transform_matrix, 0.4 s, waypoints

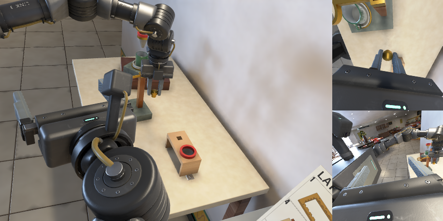R 339 -155 1314, -20 98 -7, 98 19 -5, 110. L 670 285 979, 0 0 -100, 97 -24 0, 27. Base. Camera 323 -519 1567, 36 71 -61, 92 -36 13
right matrix: 0.033 0.980 -0.195 0.339 0.077 0.192 0.978 -0.155 0.996 -0.048 -0.069 1.314; gripper: 0.110
left matrix: 0.237 0.972 0.004 0.670 0.972 -0.237 -0.002 0.285 -0.001 0.004 -1.000 0.979; gripper: 0.027
base: 0.000 0.000 0.000

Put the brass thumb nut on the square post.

right matrix: 0.033 0.980 -0.195 0.339 0.078 0.192 0.978 -0.155 0.996 -0.047 -0.070 1.314
left matrix: -0.154 0.988 0.005 0.661 0.988 0.154 -0.002 0.347 -0.003 0.005 -1.000 1.049; gripper: 0.015
